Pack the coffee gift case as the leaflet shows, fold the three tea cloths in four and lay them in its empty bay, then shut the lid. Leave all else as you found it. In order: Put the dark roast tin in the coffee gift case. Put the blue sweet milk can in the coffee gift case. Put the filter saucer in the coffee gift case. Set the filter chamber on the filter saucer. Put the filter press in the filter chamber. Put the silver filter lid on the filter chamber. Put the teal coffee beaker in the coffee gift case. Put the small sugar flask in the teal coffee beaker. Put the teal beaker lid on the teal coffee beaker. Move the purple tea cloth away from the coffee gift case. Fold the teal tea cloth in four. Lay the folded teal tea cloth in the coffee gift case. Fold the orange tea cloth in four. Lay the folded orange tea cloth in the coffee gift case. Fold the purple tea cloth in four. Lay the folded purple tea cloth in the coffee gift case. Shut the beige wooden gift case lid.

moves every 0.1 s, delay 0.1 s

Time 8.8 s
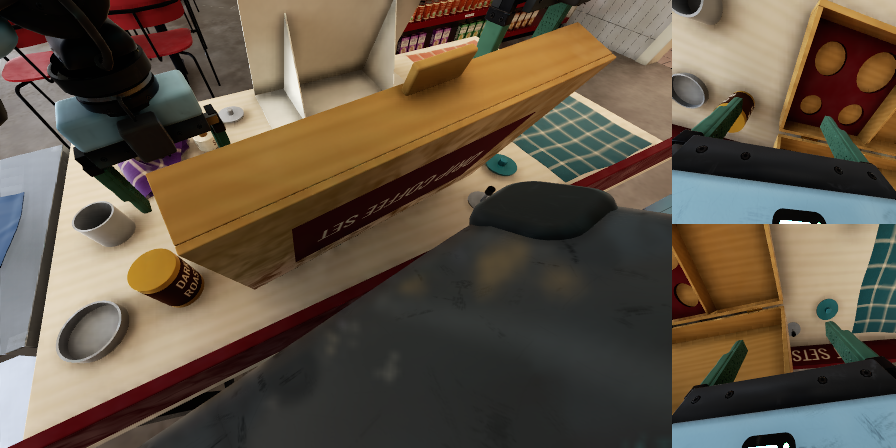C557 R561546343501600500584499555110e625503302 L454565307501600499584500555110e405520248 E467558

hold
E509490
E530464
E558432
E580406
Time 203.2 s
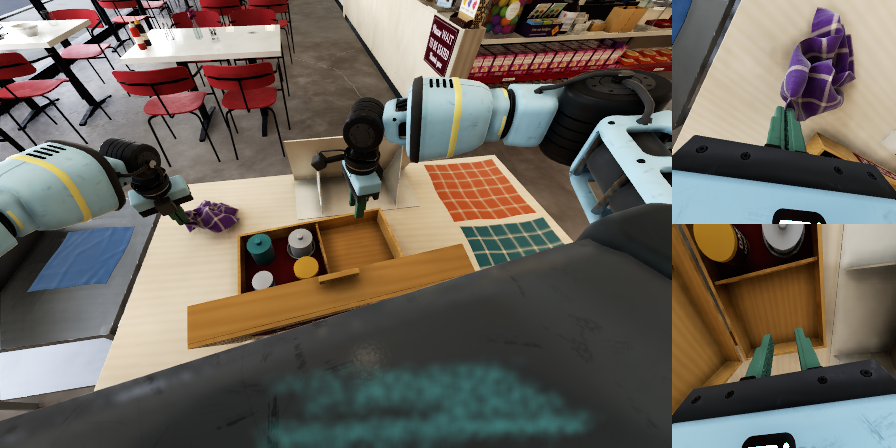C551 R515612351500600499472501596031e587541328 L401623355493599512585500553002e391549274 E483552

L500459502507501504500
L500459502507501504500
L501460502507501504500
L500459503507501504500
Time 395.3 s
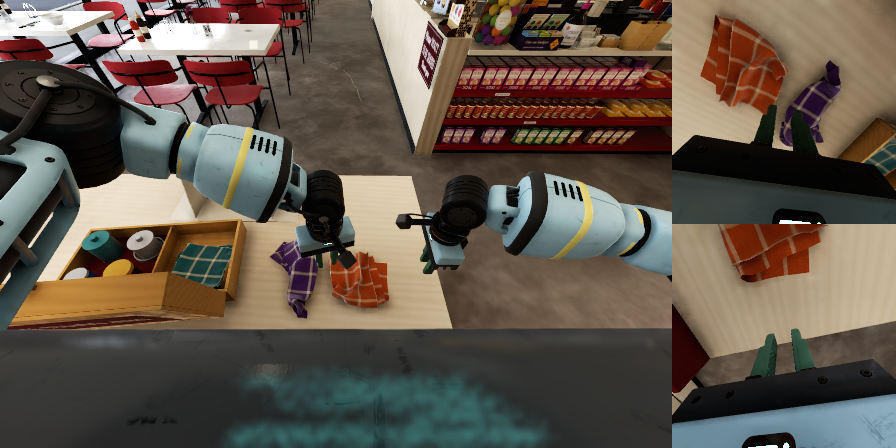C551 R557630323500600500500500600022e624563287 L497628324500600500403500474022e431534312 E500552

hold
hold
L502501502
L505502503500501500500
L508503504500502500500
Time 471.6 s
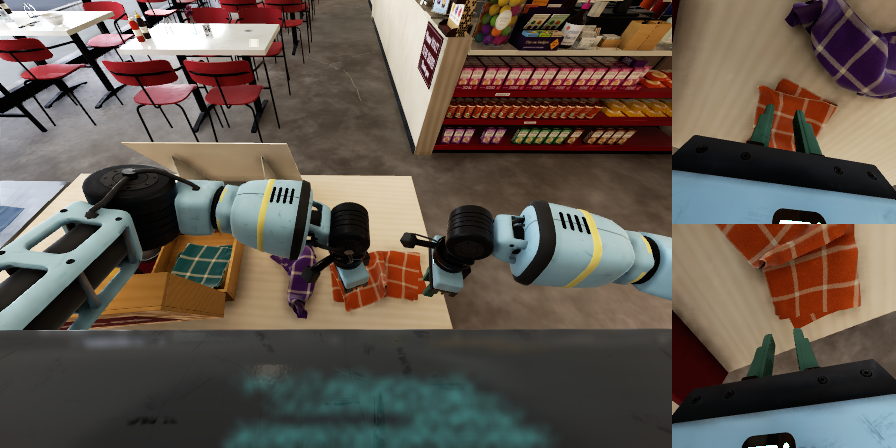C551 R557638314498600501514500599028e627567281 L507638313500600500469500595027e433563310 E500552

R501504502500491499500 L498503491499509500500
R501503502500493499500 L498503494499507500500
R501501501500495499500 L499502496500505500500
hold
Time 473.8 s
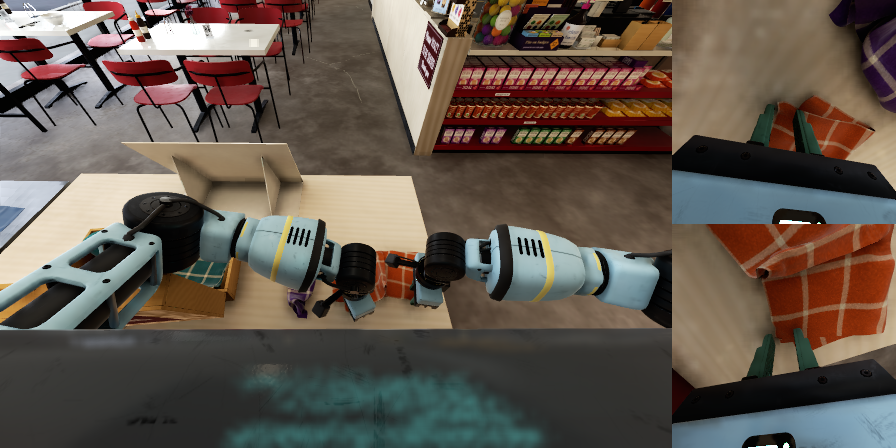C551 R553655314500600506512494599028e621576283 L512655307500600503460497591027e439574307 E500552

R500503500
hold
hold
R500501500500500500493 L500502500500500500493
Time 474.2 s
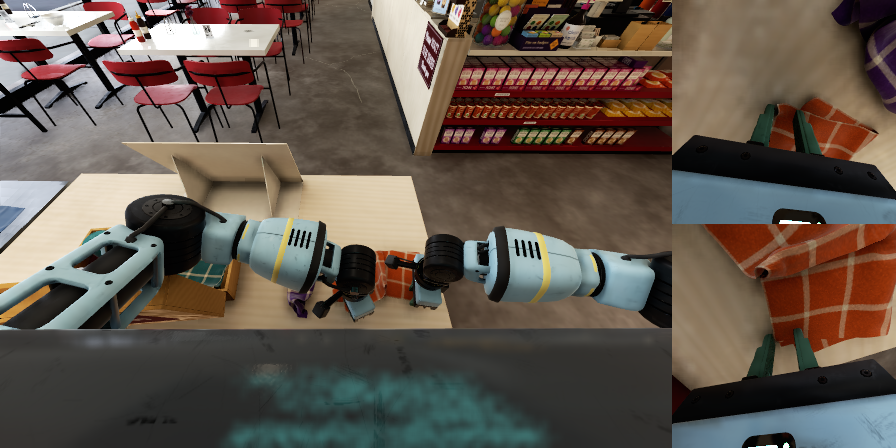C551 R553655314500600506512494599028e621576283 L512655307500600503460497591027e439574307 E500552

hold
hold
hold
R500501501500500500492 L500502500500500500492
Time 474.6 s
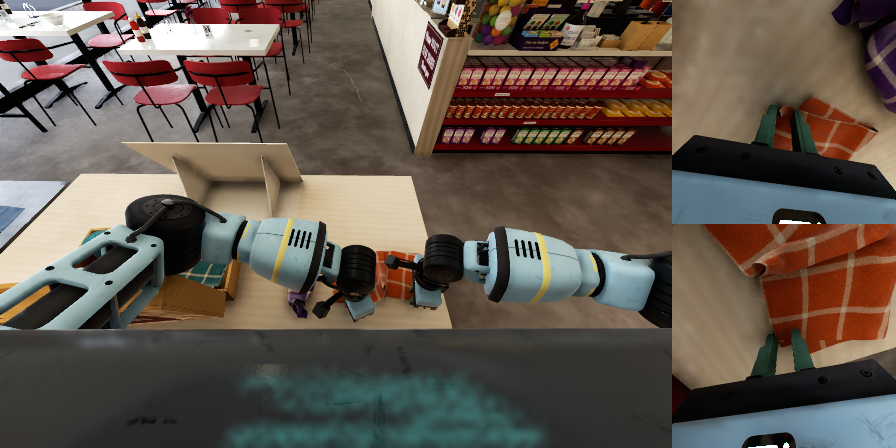C551 R553655314500600506512494599021e621576283 L512655307500600504460497591021e439574307 E500552

hold
hold
hold
R500501500500500500495 L500502500500500500495
hold
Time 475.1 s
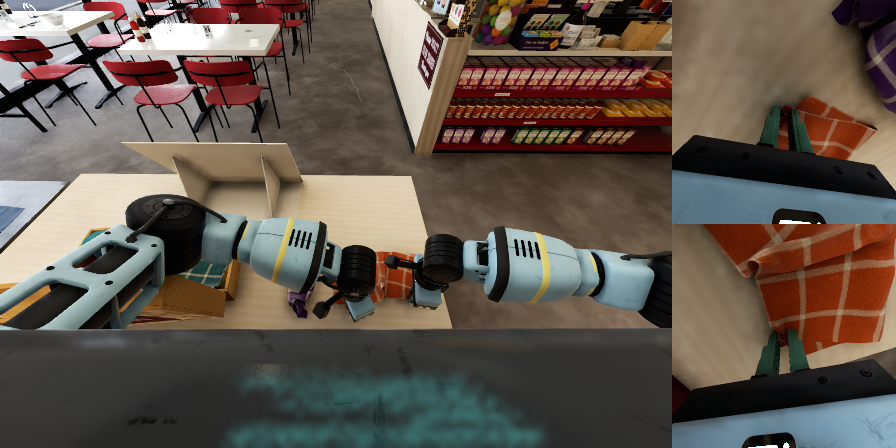C551 R553655314500600506512494599009e621576283 L512655307500600504460496591009e440574307 E500552

hold
hold
L500502500499500500495
L500502500499500500495
hold
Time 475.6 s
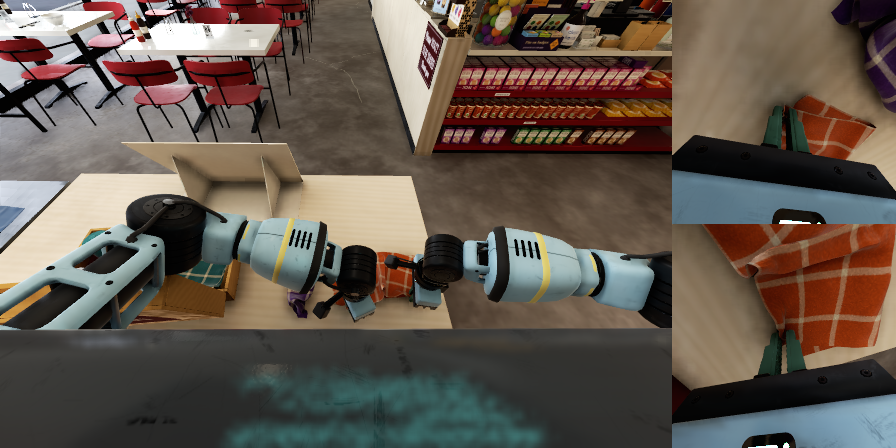C551 R553655314500600506512494599009e621576283 L512655307499600504460496591007e440574307 E500552

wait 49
R501500501 L499501501
R501498502499499500500 L498499502499501500500
R502496503499499501495 L497497504499502500500
R502493503499499501500 L496494505499503500500
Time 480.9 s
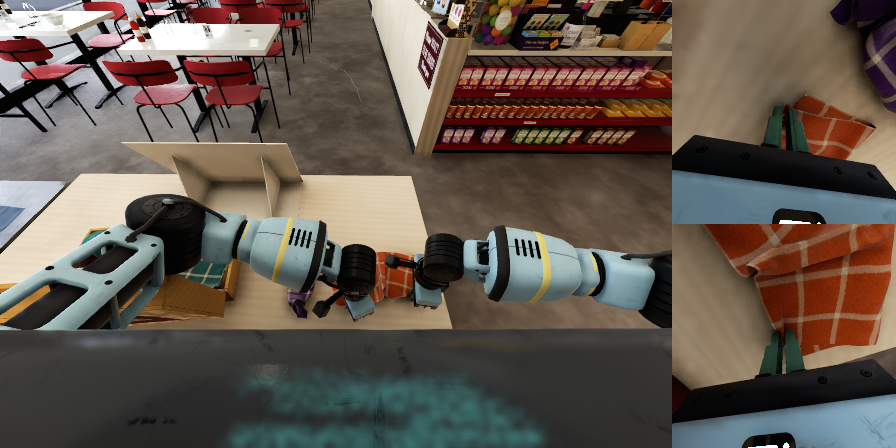C551 R553655314500600506511495599007e621575283 L511654307499600503461497592007e439574307 E500552

R503491504498499500500 L496492506499504499500
R503490505498499500500 L496491507499504499500
R504489506498499500500 L495489509499505500500
R505488507498498500500 L494488511499505500500
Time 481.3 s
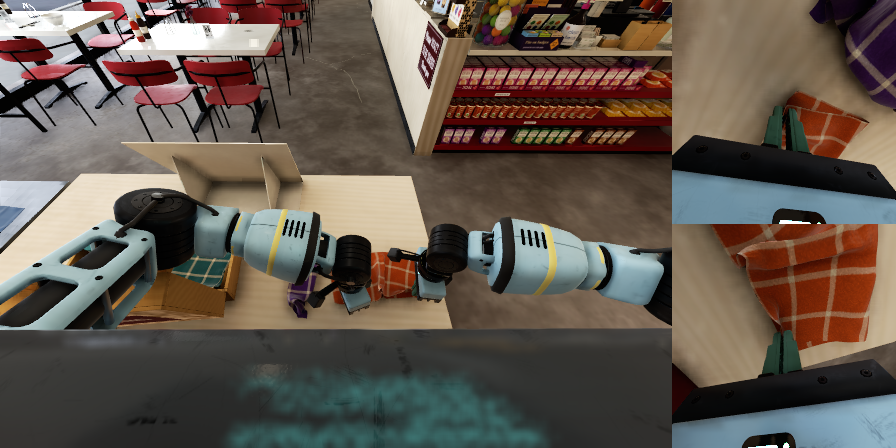C551 R555651316499600503510497599002e622573284 L510651310500600502466499594007e436570308 E500552

R505487509498498500500 L494487512498506500500
R504487510497498500500 L494487512498506500500
R504488510498498500500 L494487513499505500500
R504488511 L494488515500505500500
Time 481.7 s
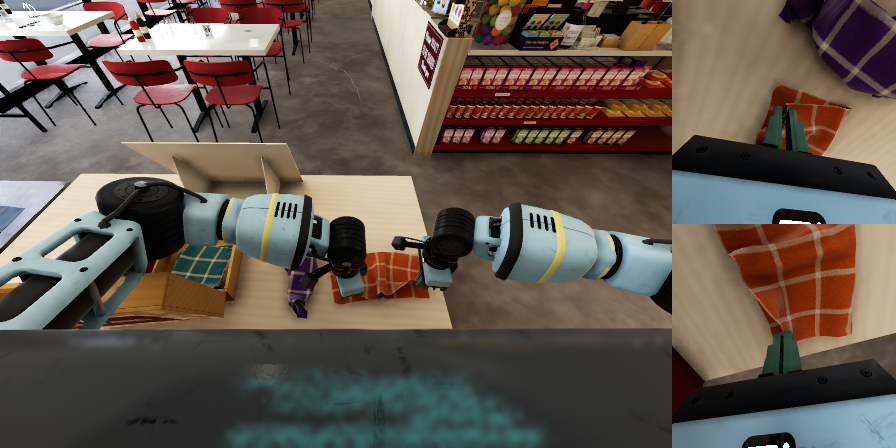C551 R557645320499600500507500600002e623569285 L507645315501600500474501597007e433566309 E500552

R504488513500498500500 L495488516500505500500
R504489514500498500500 L495489515500504501500
R504489513500498500500 L495490516500504501500
R504489513 L495490516500504500500
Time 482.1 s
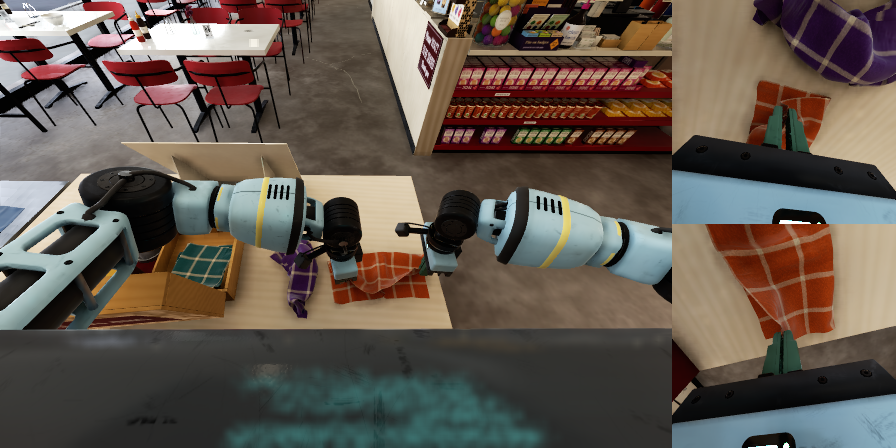C551 R559640326499600500504500600002e622567286 L505640322500600500481500598007e432562310 E500552

R503490514500498500500 L495490516500504500500
R502490515500498500500 L495490516500504500500
R503491515500498500500 L496490517500504500500
R503491515 L496491517500504500500
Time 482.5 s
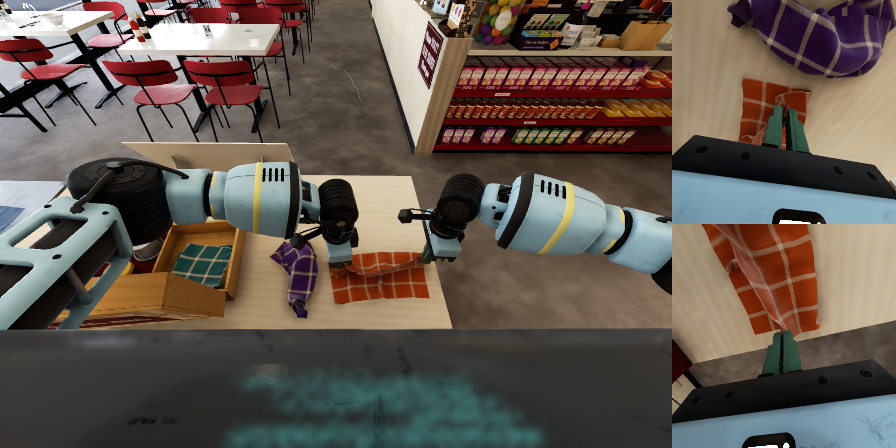C551 R560635332499600500502500600002e621565288 L503635330500600500487500599007e431559310 E500552

R502493515500499500500e495493507 L497493517500504500500
R502494517 L497494518
R502495518 L498495519500502500500
R501496518 L499496519
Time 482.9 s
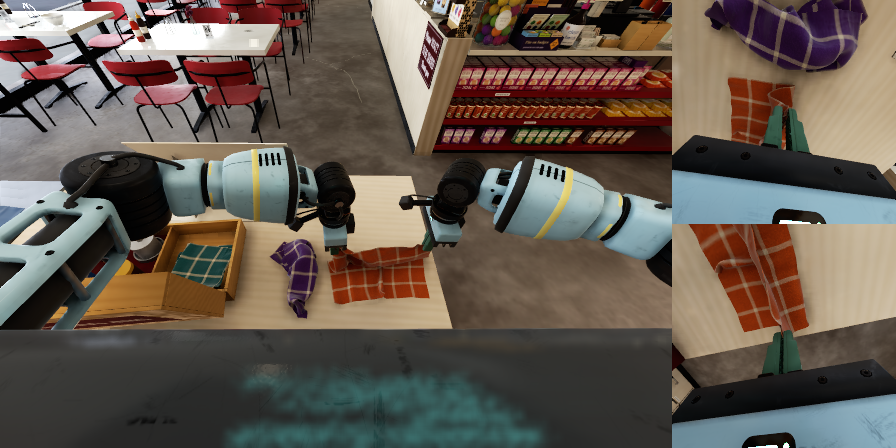C551 R561632340499600499501501600002e619562291 L501632337500600500492500600007e432558311 E500552

R501497518 L499497519500501500500
R501497518 L498497520500501500500
R500497519 L499498520
R501498519 L499498519500501500500
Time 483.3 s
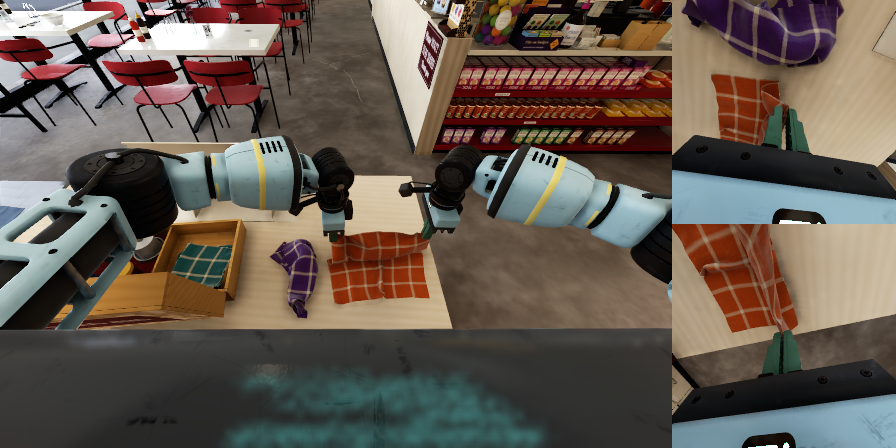C551 R561631348499600499500501600002e615562294 L500631346500600499494501600007e435557311 E500552

R501498518 L499498518
R501498517 L499498518501501500500
R500498515 L499498516
R500499512 L499498513500501500500
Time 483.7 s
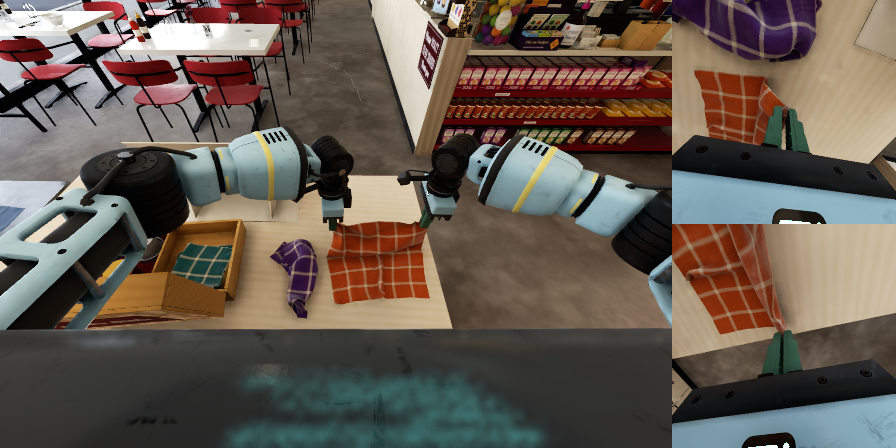C551 R562630355500600499500501600002e610562298 L500630354501600500495500600007e439557311 E500552

R500499510 L499499511
R501499509 L499499509
R500499507 L500499507
R500499505 L500499505500501500500
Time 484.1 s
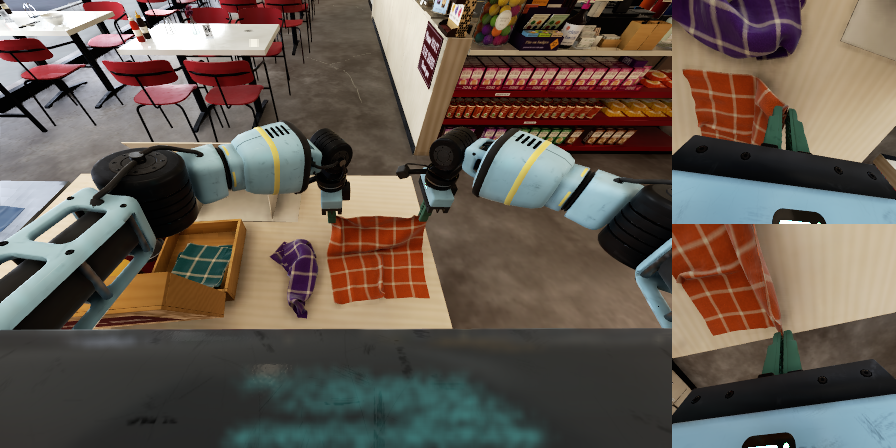C551 R562629360500600499501501600002e608562299 L500629359501600500496500600007e442557311 E500552

hold
hold
R500500500
hold
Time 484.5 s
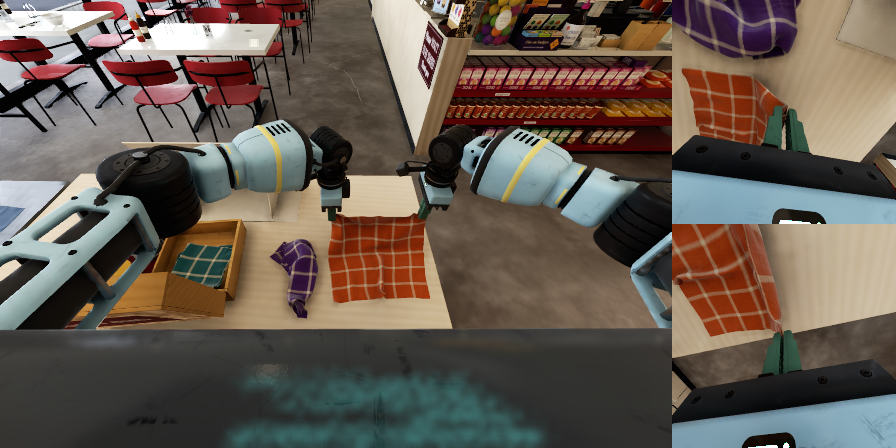C551 R562629361500600499500501600002e607562300 L500629360501600500497500600007e442557311 E500552

hold
hold
hold
hold
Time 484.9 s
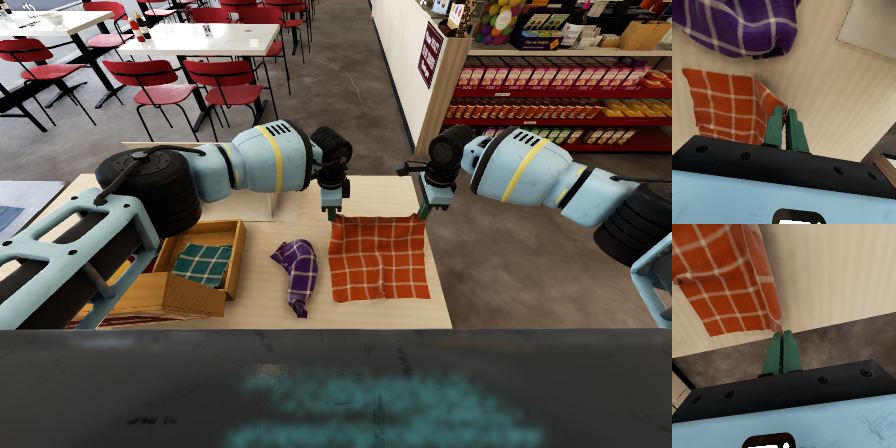C551 R562629361500600500501500600002e607562300 L500629360501600500497500600007e442557311 E500552

R500500498501500500500 L500500499501500500500
R500499496502500500500 L501500496
R501499494503500500500 L501499494502500500500
R501499492504499500500 L500498492503501501500
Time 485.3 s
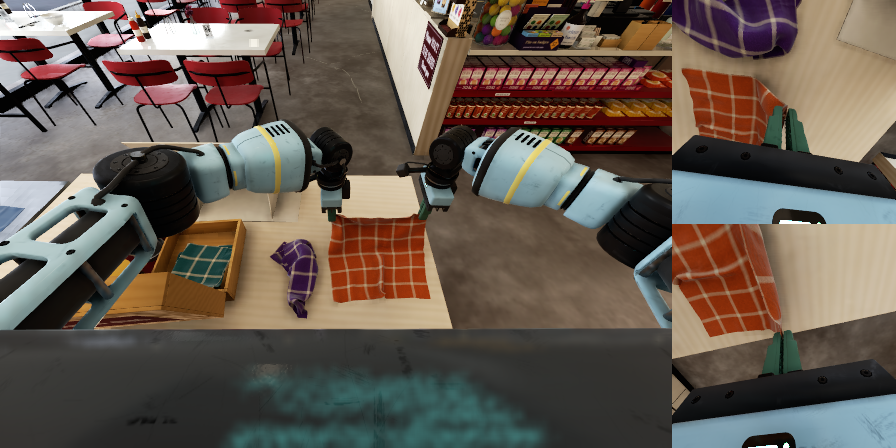C551 R562629360500600502501498600002e610562298 L500629359501600501497499600007e440557311 E500552

R501499490506500500500 L500498490504501501500
R500499488507500500500 L501498488505501500500
R501499486507500500500e517496488 L501498486506501500500e486492500
R502499485508500500500 L500499484506501500500e487492500
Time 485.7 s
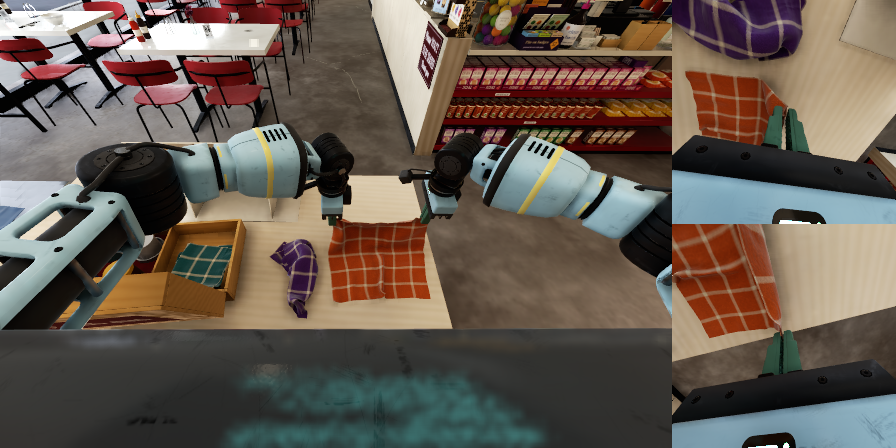C551 R562628355500599511500489599002e616561293 L500628354500600508498492600007e435555312 E500552

R502500484509500500500 L501501483506501500500
R501504483509500500500 L501503482506501500500
R501506483508500500500 L501505482506500500500
R501507483507500500500 L500507483505500500500
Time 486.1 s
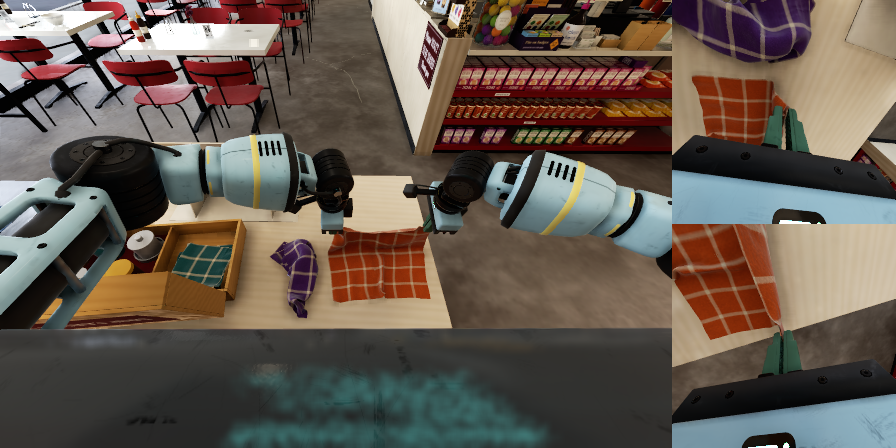C551 R563629348500597524500476597002e623562287 L500629346500598518500482598007e431553311 E500552

R501509483507500499500 L501509484504500500500
R501511484507500499500 L501510484505500500500
R501511484507500500500 L500511484505500500500
R501511484507500500500 L500511484505500500500
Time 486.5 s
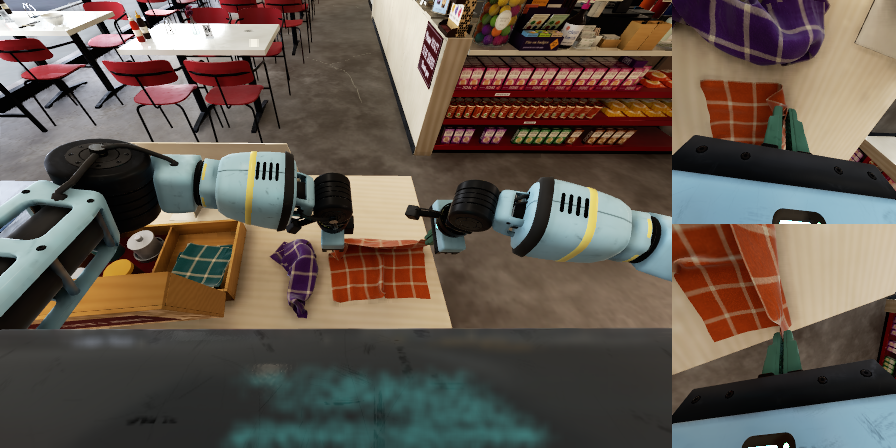C551 R563633340500593536500464593002e628564281 L501634338500597526499474597007e429555311 E500552

R500512485506500500500 L501512484504500500500
R500512485505500500500 L500513485504500500500
R501513486504500500500 L500513486503500500500
R501514486504500500500 L500513486502500500500
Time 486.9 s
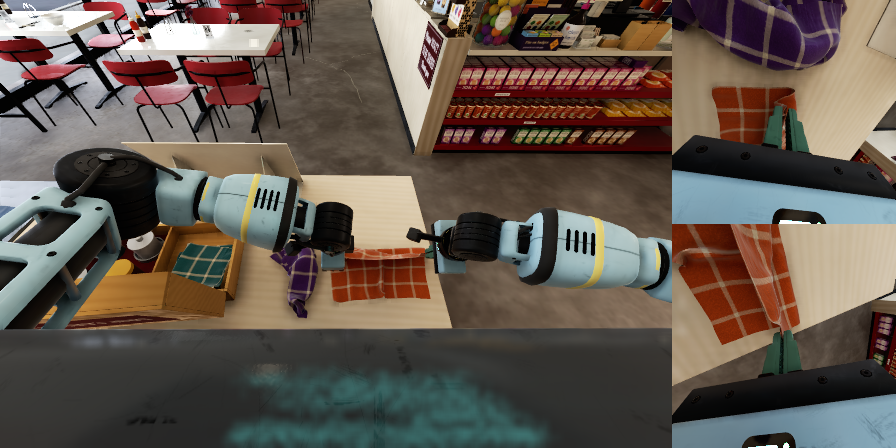C551 R563638334500591543500457591002e630568277 L501638332500595532499468595007e429559310 E500552

R500514487504500500500 L500514486502500500500
R500514487504500500500 L500514487503500500500
R500514488503500500500 L500514487503500500500
R500513488503500500500 L501513488502500500500
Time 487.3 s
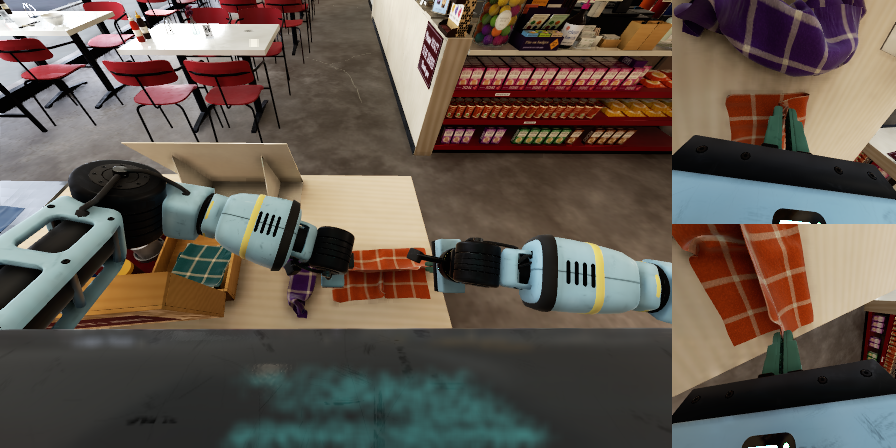C551 R563644328499588548500452588002e631572273 L501644326500594535499465594007e430563309 E500552

R501511490 L501511490
R501510492501500500500 L500510491501500500500
R500509493 L500508493
R500508494501500499500 L500508495
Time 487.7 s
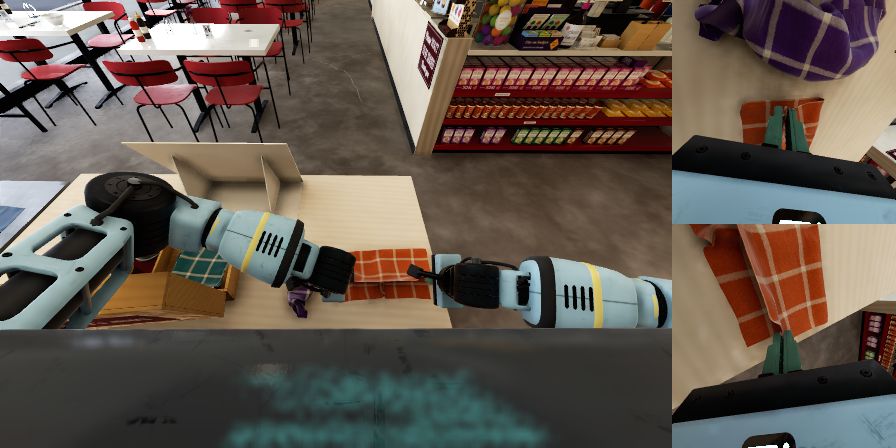C551 R563649324499587550500450587002e631574271 L501649322500593537499463593007e431567309 E500552

R500506496 L500506496
R500504497 L500504497e502499501
Re500498502
hold
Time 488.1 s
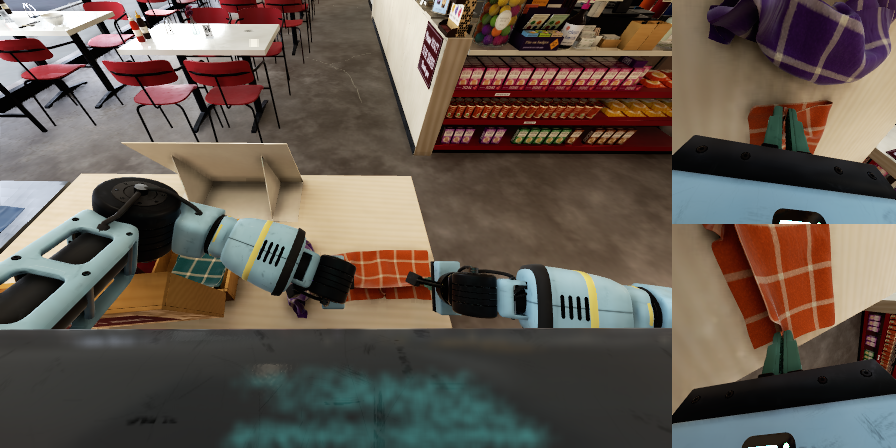C551 R563651321500586550499450586002e631575271 L501651320500593537499463593007e432567309 E500552

hold
hold
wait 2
L499500498
R500500499 L499501496
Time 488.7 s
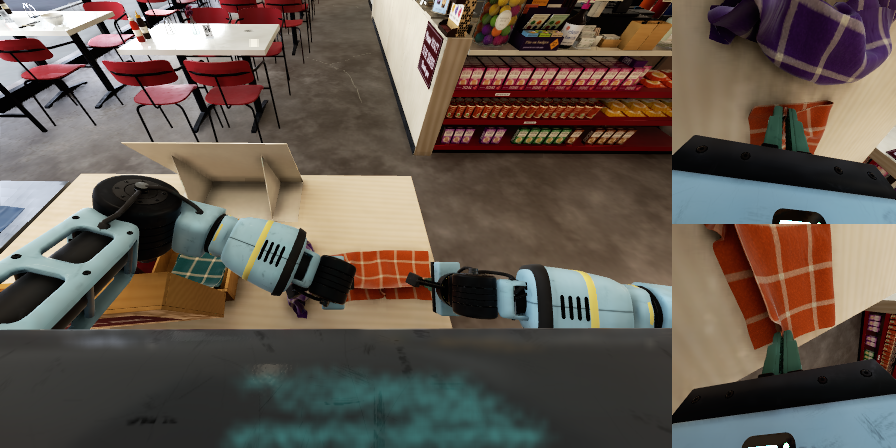C551 R563651322500586550499450586002e631575271 L501651320500593537499463593007e432567309 E500552

R499501498 L500501494499501500500
R499501498499501501500 L500501493498501500500
R500501498 L499500493
R500501498500500500500 L499501493499500500500
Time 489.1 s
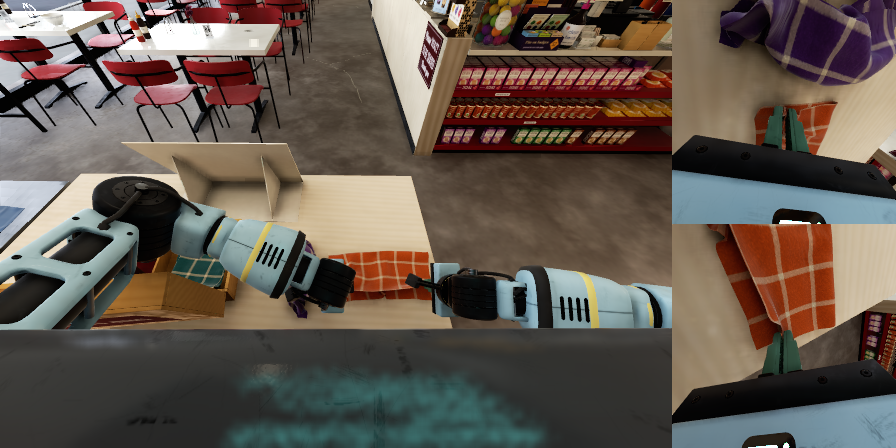C551 R563651321500587550501450587002e631575271 L501652318500593536500464593007e431568308 E500552

L500501494499500500500
R500500498 L500500496
R500500499 L500500498499500500500
hold
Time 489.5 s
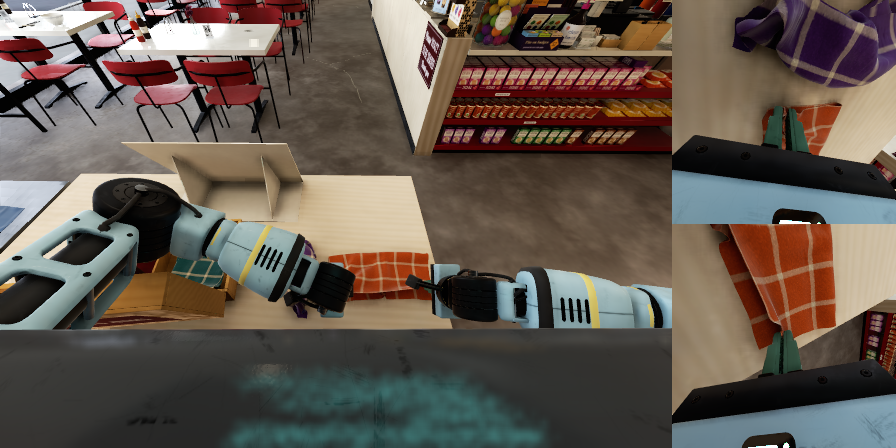C551 R563652320500587550500450587002e631575271 L500652315500594534500466594007e431568308 E500552

hold
hold
R500499498 L500499500
R500499497500500500514 L500499500500500500511
R500499497
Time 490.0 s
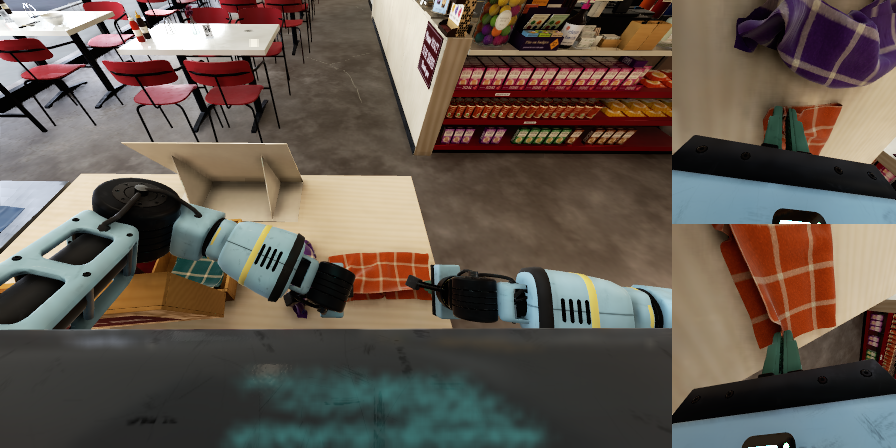C551 R563651320500587550500450587002e631575270 L500652315500594534500466594009e431568308 E500552

R500500499
hold
hold
hold
R500500497499500500500 L500500497
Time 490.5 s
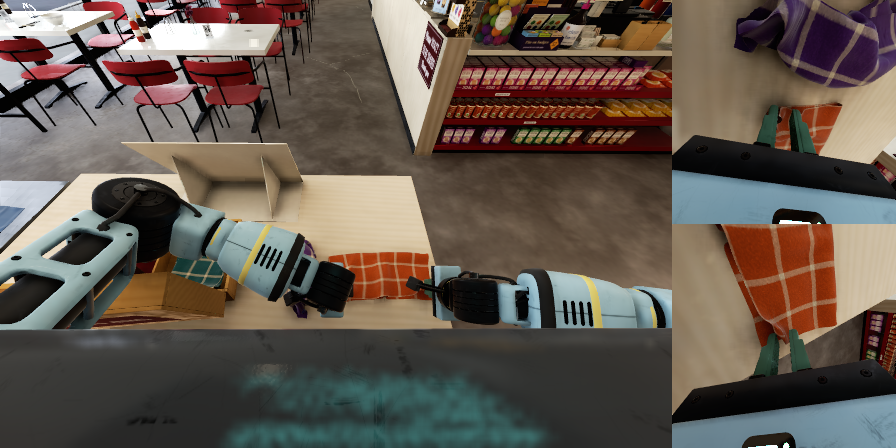C551 R563651319500587550500450587016e631575270 L500652315500594534500466594018e431568308 E500552

R500500494497500500500 L500500494498500500500
R500500490495500500500 L500500490497499500500
R500499488494500500500 L500499488496498500500
R500499485493500500500 L500498485495498500500
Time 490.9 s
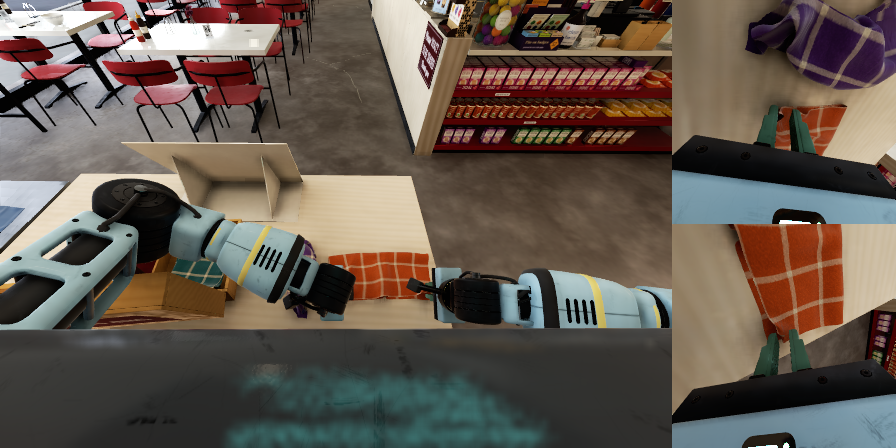C551 R563651315500590544500456590016e632574270 L500651312500595530499470595018e431569308 E500552

R499497484492500500500 L499497485495498499500
R499491488490501500500 L499491490493495499500
R498484493488502501500 L500484496492492498500
R498480497488503501500 L500481501492490498500
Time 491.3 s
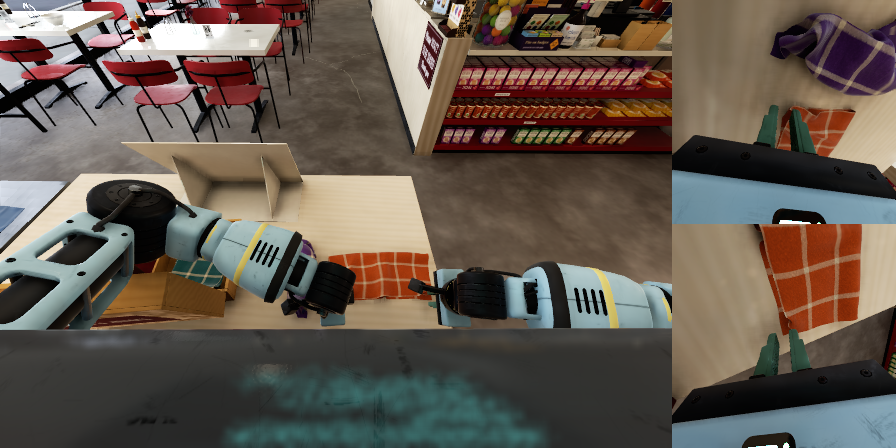C551 R563647310500595530502470595016e633571271 L500647307500598521491479597018e429568308 E500552

R497480498488503501500 L500481504492490498500
R496482499490504501500 L501482508493488498500
R497484500492506501500 L501484511494486499500
R497485501493508501500 L501486512495485499500
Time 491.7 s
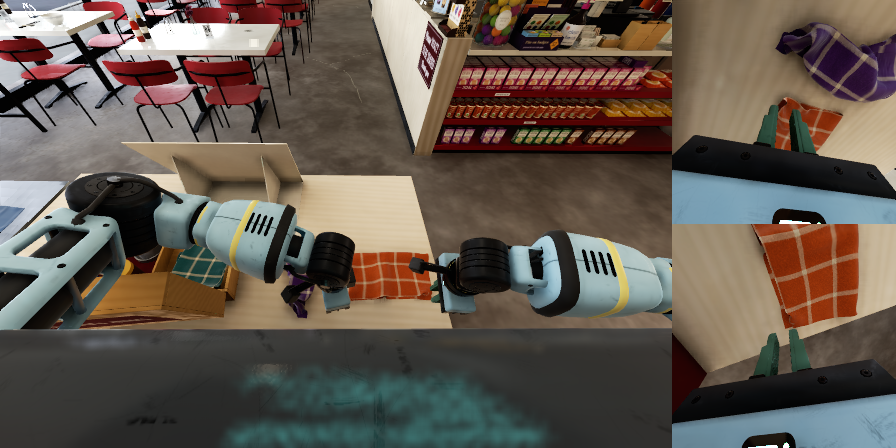C551 R561639310500599516509484598016e632568275 L501639310499599510473490596018e427565309 E500552

R497486502493508500500 L502486513496486499500
R497486502493507500500e496492510 L502487513496487499500
R497487501493506501500 L502487512496487499500
R498489501495506501500 L501489510497488499500
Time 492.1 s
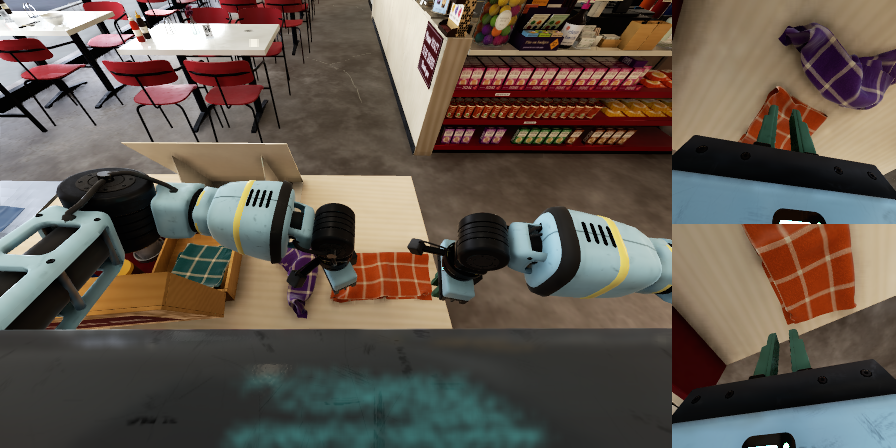C551 R560633310500600505520495598016e630565278 L501633316499600504453497588018e427563309 E500552

R498491501496505501500 L501491508497491500500
R498493501497504500500 L501493506498494500500
R499495501497502500500 L501495504499495500500
hold
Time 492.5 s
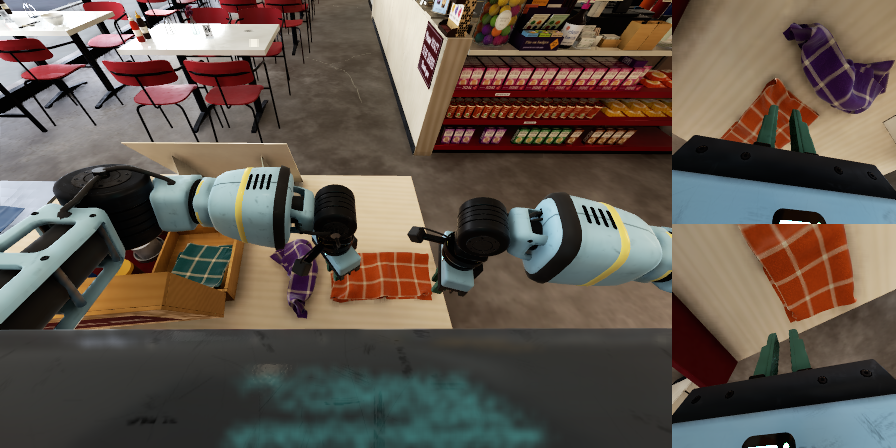C551 R559630311500600500526500597016e629564280 L502630318499600500444499583018e427562309 E500552

hold
L500500500
hold
R500500500500501500513 L500500500500500499511
R499500500501502500500 L501500502500499499500
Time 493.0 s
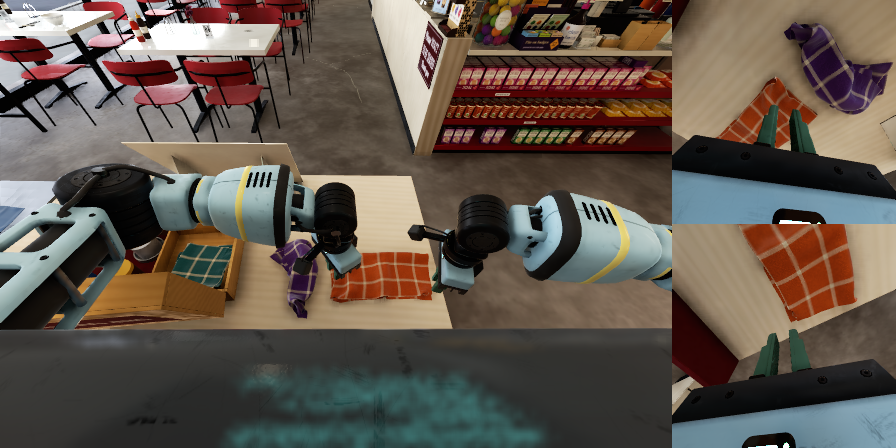C551 R559630311500600500526500597020e629564280 L502630318500600500443500582027e427562309 E500552

R499501500501504500500 L501501503500497500500
R498501499501506501500 L502501504500496500500
R497502499501508502500 L503501506500494500500
R496502500501510502500 L504500508500493499500e505497501
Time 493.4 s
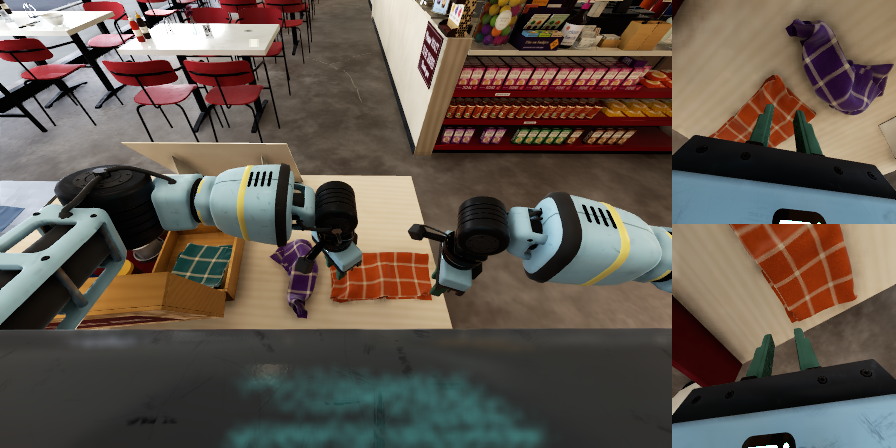C551 R558630311499600501534499594029e629565279 L503630320500600500438500578029e428563309 E500552

R495502500501512502500 L505501510501492499500
R494503500502514502500 L506501512501490499500
R494504499502516502500 L507502512500489499500
R494504499502517502500 L507502513501488499500
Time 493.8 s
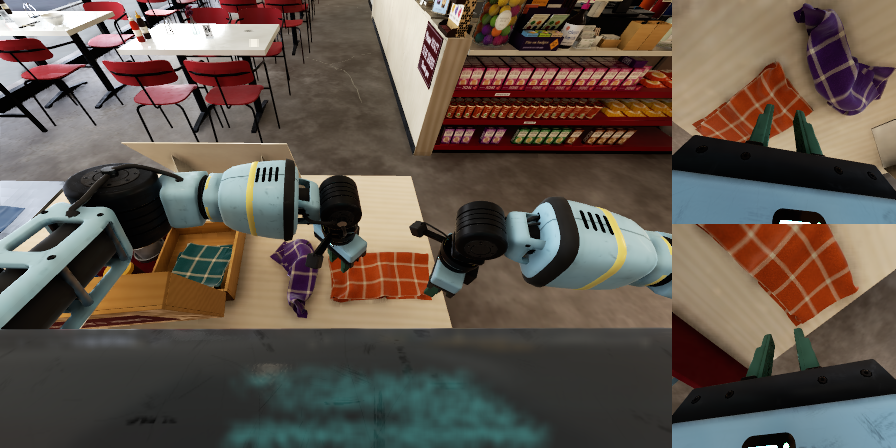C551 R556632311496600504553498584029e629567279 L505631326501600501427500569029e430563310 E500552

R493503499503517503500 L507502513501488499500
R493503499503517503500 L507501514501488499500
R493503499502517503500 L507501514501488499500
R492504499502517503500 L507502514501488499500
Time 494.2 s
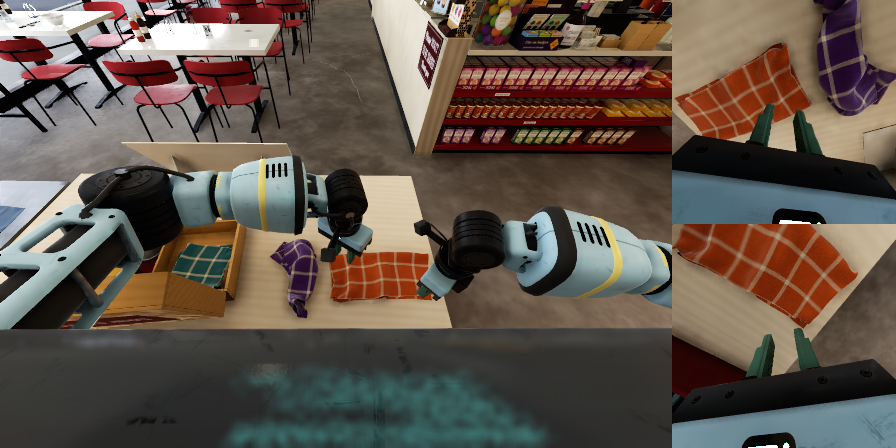C551 R553633310493599510576498565029e628570278 L509632332502600503415500552029e434564310 E500552

R492504499502517503500 L507502514501488499500
R492505500503517503500 L508503513501487499500
R492506501503517502500 L511505511501488499500
R490508501502516501500e491509506 L514507509501489500500
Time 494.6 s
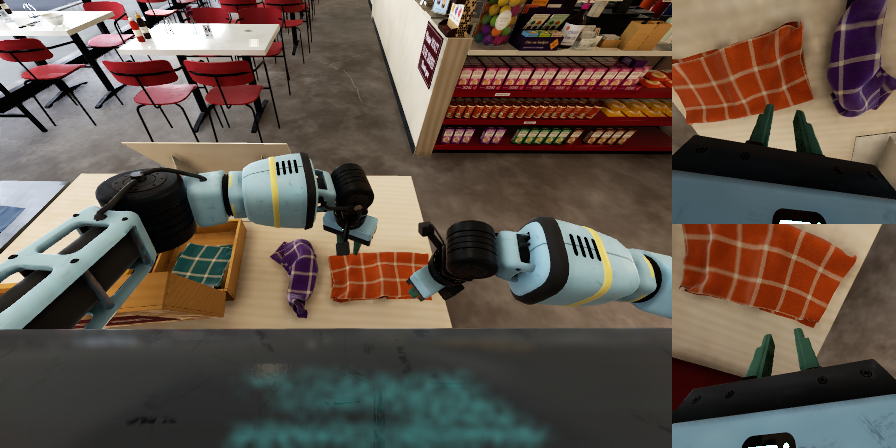C551 R549635310493599515589499546029e627574278 L512633337503600504407501537029e439565310 E500552

R488510502502514501500 L516509508502489500500
R486512504502512501500 L518511507502489500500
R485513504501512501500 L521513505501489500500
R484513504501512500500 L522514504501489499500
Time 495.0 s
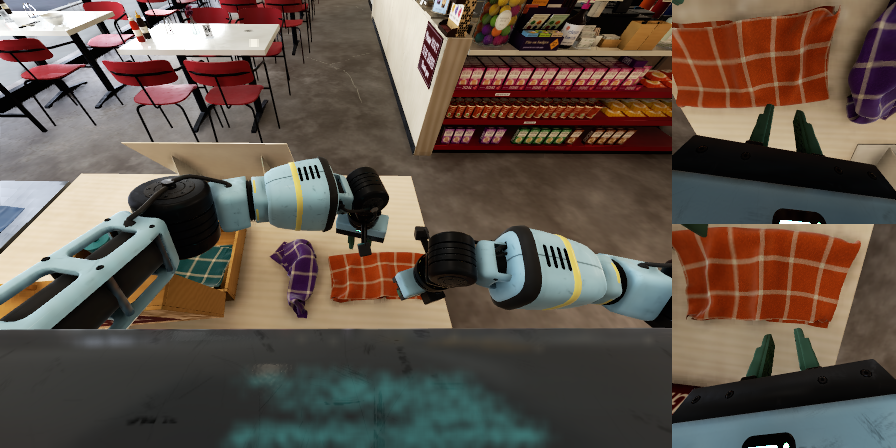C551 R544640311495598519596500527029e621579281 L520638340501600506402500521029e450568308 E500552

R484513504502511500500 L521514504502490499500
R486512504502510500500 L519512503502491500500
R488510503501509500500 L517511502501492500500
R490509503501507501500 L515509503501493500500
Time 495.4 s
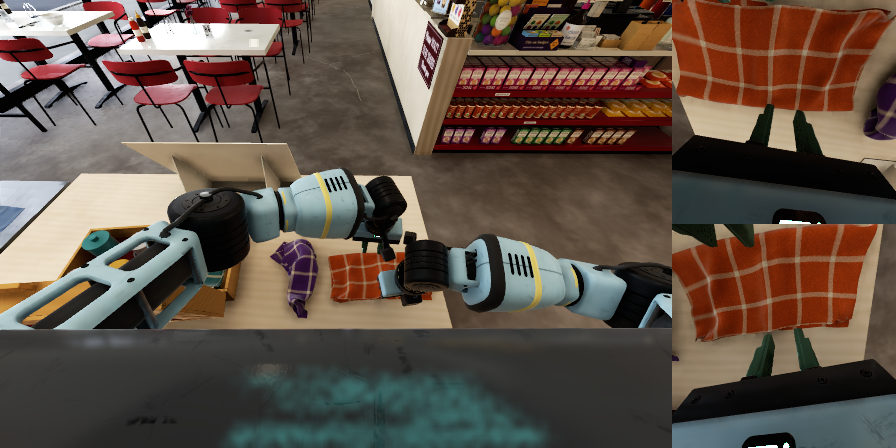C551 R537645313498598521599499512029e613585284 L529643342501600508400500507029e461571305 E500552

R492507502501506501500 L512508502501495500500
R494505502501504500500 L509505501501496499500
R496504501500503500500 L505503501500497499500
L503502501500499500500
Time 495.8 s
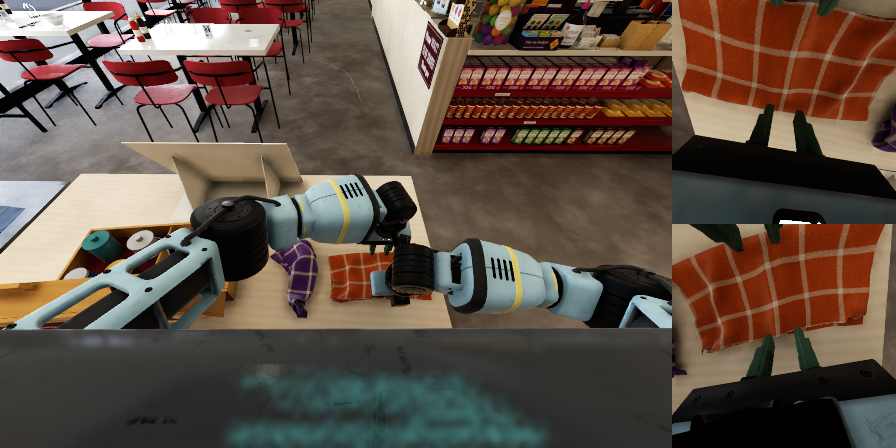C551 R534648314499597522600500505029e610588284 L533646342501600509400501500029e466572303 E500552

hold
R500500500
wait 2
R500501501 L500501500
R500502501 L500503500
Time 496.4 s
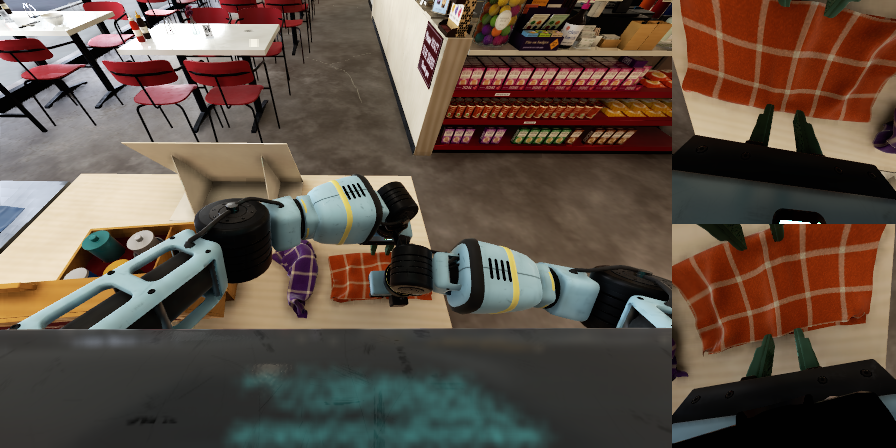C551 R534648314499597522600500505029e610588284 L533646342501600509400501500029e467572303 E500552

R500504501500499500500 L500505500
R500505501 L501507500
R500506501501499500500 L501508500
R500507502501499500500 L501509500501500500500
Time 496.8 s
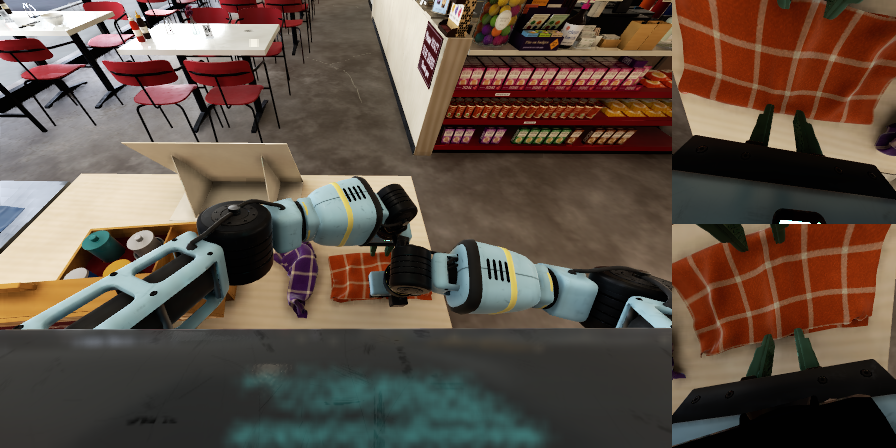C551 R534650314499597522600500506029e610589284 L533649342501600509400501500029e468573301 E500552

R500508502500499500500 L501510501
R500508501 L501510501
R500507501500498500500 L501509500
R500505501 L501508500501500501500
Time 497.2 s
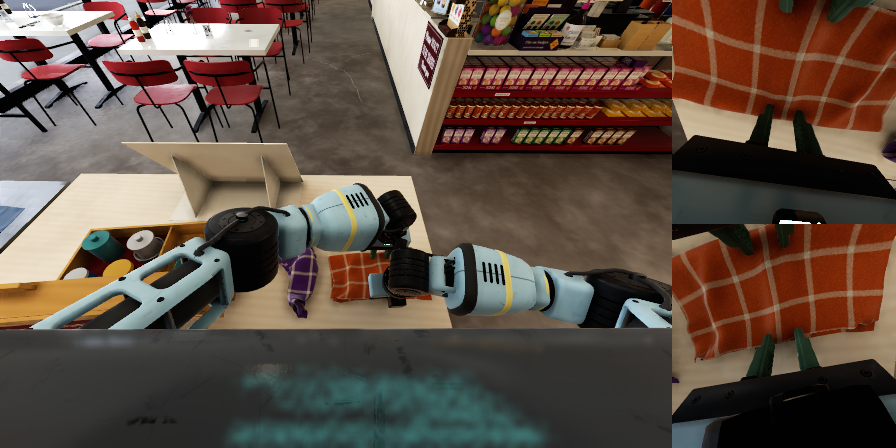C551 R534653315498597523600500507029e609590283 L534653343501600510400501500029e470575300 E500552

R500504501500499500497 L501506500
R500503501 L500503501500500500497
L500502500
L500502500
